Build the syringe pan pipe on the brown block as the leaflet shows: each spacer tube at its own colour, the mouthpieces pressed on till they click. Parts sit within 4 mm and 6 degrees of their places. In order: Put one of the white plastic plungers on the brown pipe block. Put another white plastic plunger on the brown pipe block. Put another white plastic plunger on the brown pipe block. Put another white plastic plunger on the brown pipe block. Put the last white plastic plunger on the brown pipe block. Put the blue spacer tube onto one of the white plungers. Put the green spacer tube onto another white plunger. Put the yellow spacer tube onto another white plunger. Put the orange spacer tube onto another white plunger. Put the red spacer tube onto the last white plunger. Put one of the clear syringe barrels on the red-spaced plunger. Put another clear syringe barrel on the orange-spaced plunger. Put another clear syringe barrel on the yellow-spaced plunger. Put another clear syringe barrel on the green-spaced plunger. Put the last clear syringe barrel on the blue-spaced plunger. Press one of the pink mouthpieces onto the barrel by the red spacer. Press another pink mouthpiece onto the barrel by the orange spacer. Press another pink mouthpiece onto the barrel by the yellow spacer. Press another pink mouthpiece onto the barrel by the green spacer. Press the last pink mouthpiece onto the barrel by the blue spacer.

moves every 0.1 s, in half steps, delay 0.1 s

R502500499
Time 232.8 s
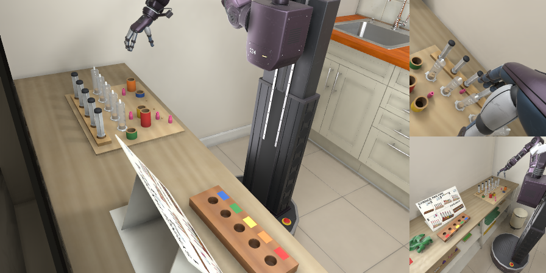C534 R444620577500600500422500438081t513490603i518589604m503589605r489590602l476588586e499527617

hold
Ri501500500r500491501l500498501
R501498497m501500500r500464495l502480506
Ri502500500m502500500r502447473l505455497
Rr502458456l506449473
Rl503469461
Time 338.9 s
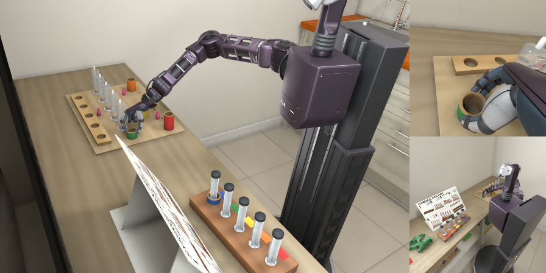C534 R441682521493590457401500516034t513516604i520563605m505563605r492534553l483533548e514613575

R505468496500498500500r500500498l500500498
R512458487500490500500r500500498l500500498
R522458479500480500500
R532464470500470500500r500500498l500500498
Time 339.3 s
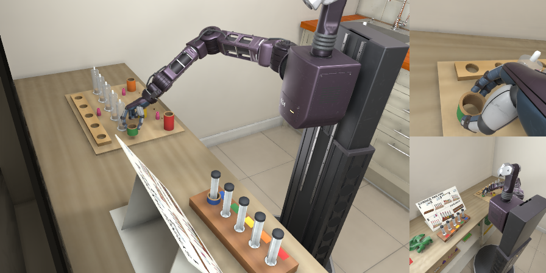C534 R442676519495590457401500511034t513516604i520562605m505563605r492533551l482533546e514609576

R538470463500464500500
R541474460500460500500
R543474459500460500500r500501498l500501499
R543476459500460500500e503488503
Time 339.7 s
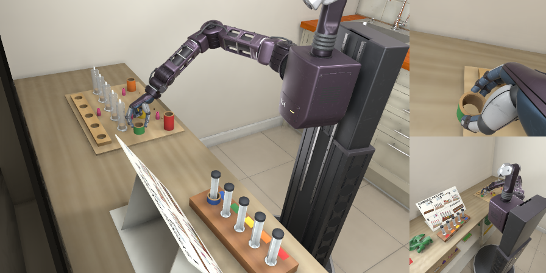C534 R450670512506590457401500485034t513516604i520562605m505563605r492533549l482533544e515604577

R544476457500460500500
R545476459500460500500
R543474459500460500500
R543476459502460499500r500501499l500501499
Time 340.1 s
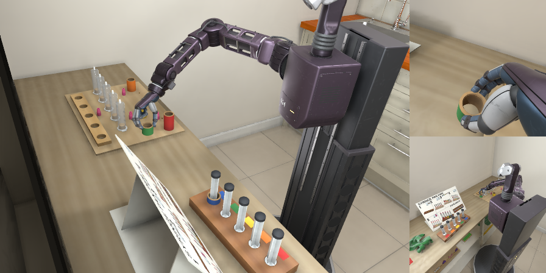C534 R459665504518590461409500458034t513516604i520562605m505563605r492534548l482534544e515602577

R542476458500460500500
R544474457500460500500
R545474459500460500500
R543476459500460500500
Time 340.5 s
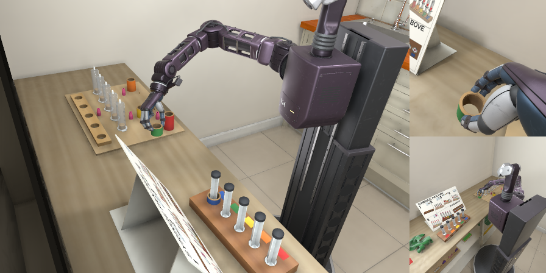C534 R468660496528591468425500434034t513516604i520562605m505563605r492535547l482535543e514603576

R543476459500462500500
R542474458499460498500
R542476458499460498500
R543478459500462500500
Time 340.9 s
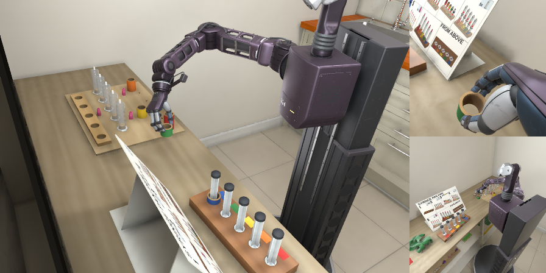C534 R477655488536590477447500415034t513516604i520562605m505563605r492535547l482535543e511604572

R545476459500462500500e482488468
R542474458500462500500e481486464
R542474458500460500500
R544474457500460500500
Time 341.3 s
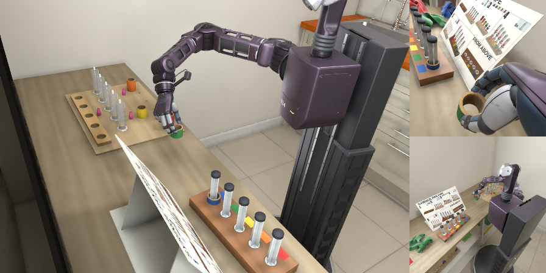C534 R486650480541590488472500404034t513516604i520562605m505563605r492535547l482535543e507603565

R545476459502462499500
R540478463502466499500
R535480467500470500500
R527486475500478500500
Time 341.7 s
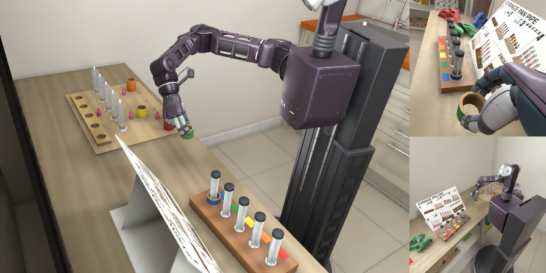C534 R494646472543590500498501400034t513516604i520562605m505563605r492535547l482535543e503602556

R519492483500484500500
hold
R505498496
R502498499
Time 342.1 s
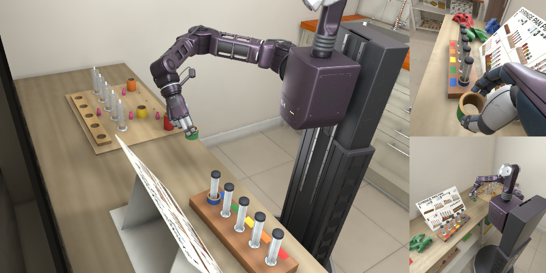C534 R498644470543590504508500400034t513516604i520562605m505563605r492535547l482535543e502602551

R502498499
hold
B500500503
B500500513
B500500528
B500500542
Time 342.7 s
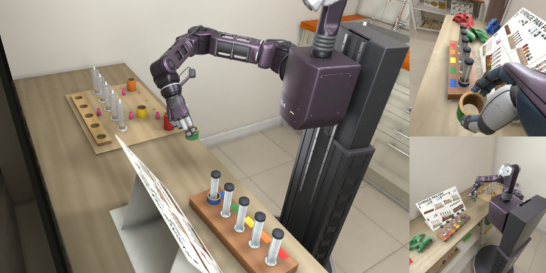C534 R498644468543590504509500400034t513516604i520562605m505563605r492535547l482535543e501602550

B500500554
B500500563
B500500568
B500500571
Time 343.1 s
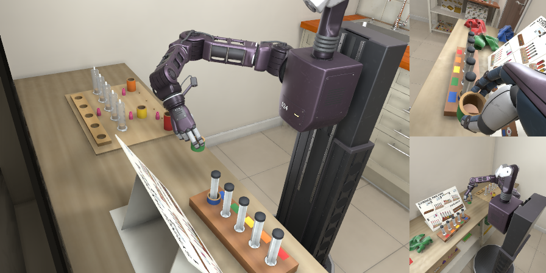C534 R503644452541590511525500403034t513516604i520562605m505563605r492535547l482535543e494602533

B500499573
B500499568
B501500562
B501500554
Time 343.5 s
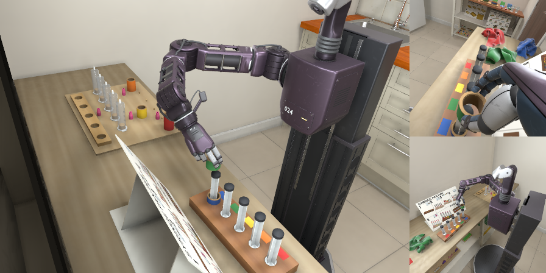C534 R515644431538590520545501411034t513516604i520562605m505563605r492535547l482535543e488602509

B500500542
B500500529
B500500514
hold
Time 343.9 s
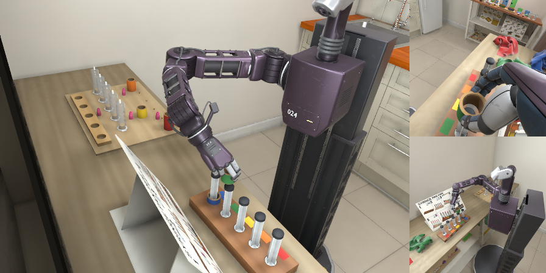C534 R524644420535590525556501417034t513516604i520562605m505563605r492535547l482535543e487602493

hold
R502510499499500498500 B500500500
R502520499
R502526499499500498500
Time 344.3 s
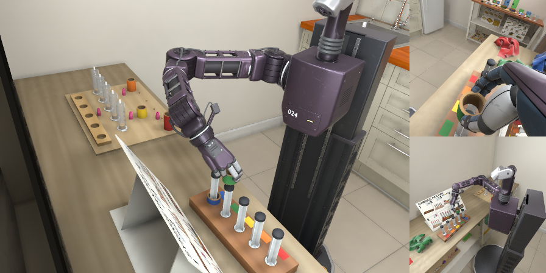C534 R524645420535590524557500418034t513516604i520562605m505563605r492535547l482535543e487602492

R503528501
R503534501
R503544501
R502554499
